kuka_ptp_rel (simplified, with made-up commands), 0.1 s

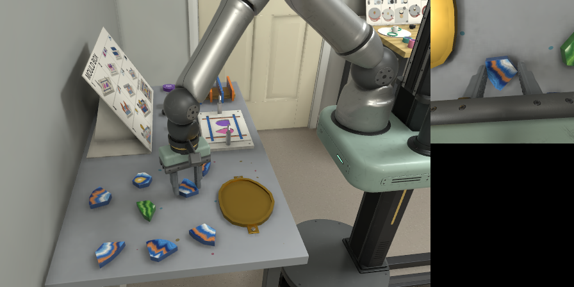R joints -1 44 24 98 -24 44 109, 557 168 23, 0 0 -100, 95 30 0, 47. Torso joints 482. Camera 572 840 612, -10 -82 -57, -99 13 0

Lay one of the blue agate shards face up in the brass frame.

PTP_REL {A1 1.01, A2 -0.38, A3 1.70, A4 -0.01, A5 -0.95, A6 1.06, A7 -1.60}
GRIP(41.7)
